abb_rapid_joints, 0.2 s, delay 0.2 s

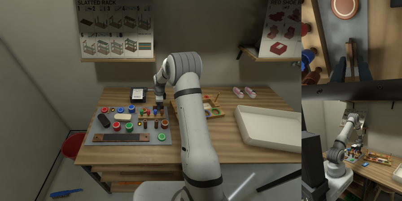R joints -9 46 90 0 44 -82, 650 95 56, 0 0 -100, 100 1 0, 22. Torso joints 498. Base. Head 0 44. Camera 6 150 733, 72 0 -69, 0 -100 0
MoveAbsJ [-9.2,45.9,90.0,-0.1,44.2,-81.5], vmax, fine, tool0;
g_MoveTo 22.3;
Set_torso [497.5];
Set_base [0.0,0.0,0.0];
Set_head [0.0,44.0];

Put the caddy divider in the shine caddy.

MoveAbsJ [-9.2,46.6,90.0,-0.2,43.5,-81.3], vmax, fine, tool0;
